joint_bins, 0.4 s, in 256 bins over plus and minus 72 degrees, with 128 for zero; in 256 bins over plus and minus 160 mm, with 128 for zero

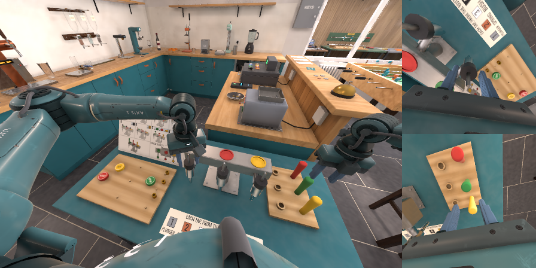R joints 112 63 -124 104 -83 74 -138, 441 -340 186, 0 0 -100, -10 -100 0, 46. L joints 92 38 -93 114 -89 88 103, 395 116 215, -1 -1 -100, -44 90 0, 47. Torso joints 452. Base. Head 11 40. Camera 113 16 589, 75 15 -64, 19 -98 0

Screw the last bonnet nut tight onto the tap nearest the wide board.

128 128 128 128 128 128 128 106 128 128 128 128 128 128 129 3 128 128 128 128 128 128
